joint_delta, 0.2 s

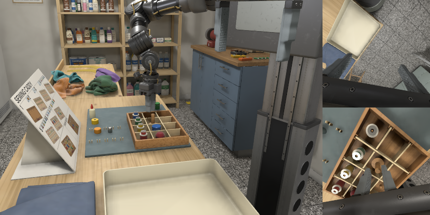R joints 63 69 -103 128 -63 -31 28, 286 -400 100, 0 0 -100, -91 -41 0, 25. L joints 127 27 -119 98 -75 30 156, 538 245 446, 0 0 -100, 0 100 0, 110. Torso joints 877. Base. Camera 928 524 505, -57 -75 -34, -80 60 1

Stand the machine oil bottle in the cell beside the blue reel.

R529544525447494572418500 L500499500500500500500500 B500500500
